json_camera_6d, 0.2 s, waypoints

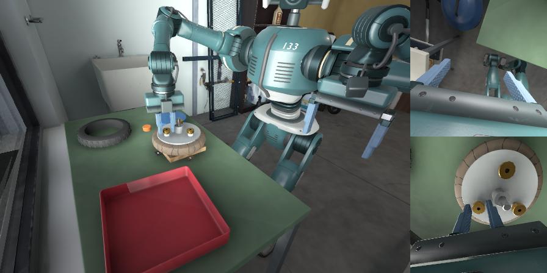R -127 -26 665, -4 85 52, 94 -15 31, 30. L 277 5 429, -1 86 52, -64 -41 65, 110. Base. Camera 412, 3 -86 -52
{"right": {"position": [-0.127, -0.026, 0.665], "rotation": [-0.338, -0.503, 0.795, 0.940, -0.147, 0.307], "gripper": 0.030}, "left": {"position": [0.277, 0.005, 0.429], "rotation": [-0.769, 0.322, -0.553, -0.639, -0.406, 0.653], "gripper": 0.110}, "base": [0.000, 0.000, 0.000]}

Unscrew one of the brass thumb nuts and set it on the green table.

{"right": {"position": [-0.127, -0.026, 0.665], "rotation": [-0.345, -0.502, 0.793, 0.938, -0.151, 0.312], "gripper": 0.023}, "left": {"position": [0.277, 0.005, 0.429], "rotation": [-0.769, 0.322, -0.553, -0.639, -0.406, 0.653], "gripper": 0.110}, "base": [0.000, 0.000, 0.000]}
